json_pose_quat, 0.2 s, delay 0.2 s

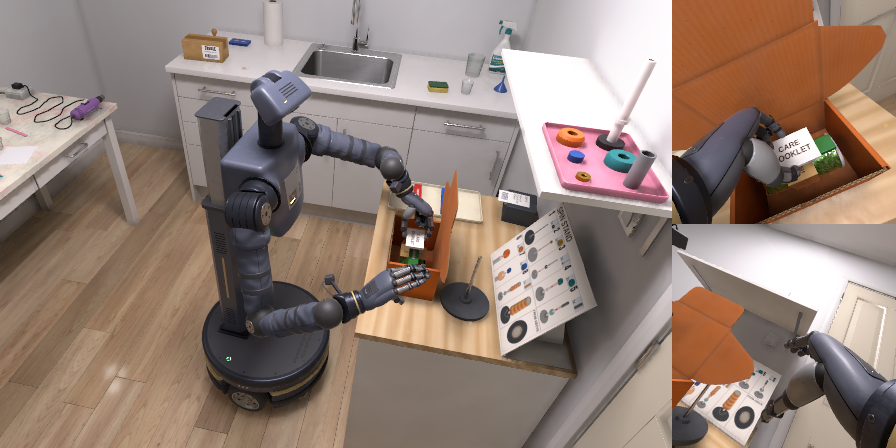R 532 -290 234, 80 49 -34, 29 18 94, 96, tips 15 -12 123, 21 106 124, 4 106 125, -13 107 122, -28 104 102. L 521 5 154, 4 -31 -95, -100 -8 -2, 33, tips 15 -13 125, 15 -78 125, 7 -45 66, -10 -41 59, -22 -41 53. Base. Camera 509 -1112 1079, -17 75 -64, 96 26 6
{"right": {"position": [0.532, -0.290, 0.234], "rotation": [0.281, 0.402, 0.714, 0.500], "gripper": 0.096, "thumb": [0.015, -0.012, 0.123], "index": [0.021, 0.106, 0.124], "middle": [0.004, 0.106, 0.125], "ring": [-0.013, 0.107, 0.122], "little": [-0.028, 0.104, 0.102]}, "left": {"position": [0.521, 0.005, 0.154], "rotation": [0.100, 0.724, -0.672, 0.120], "gripper": 0.033, "thumb": [0.015, -0.013, 0.125], "index": [0.015, -0.078, 0.125], "middle": [0.007, -0.045, 0.066], "ring": [-0.010, -0.041, 0.059], "little": [-0.022, -0.041, 0.053]}, "base": [0.000, 0.000, 0.000]}

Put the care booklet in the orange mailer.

{"right": {"position": [0.533, -0.290, 0.234]}, "left": {"position": [0.523, 0.006, 0.117], "gripper": 0.018, "thumb": [0.015, -0.020, 0.123], "index": [0.016, -0.072, 0.124], "ring": [-0.011, -0.042, 0.059], "little": [-0.021, -0.040, 0.054]}}
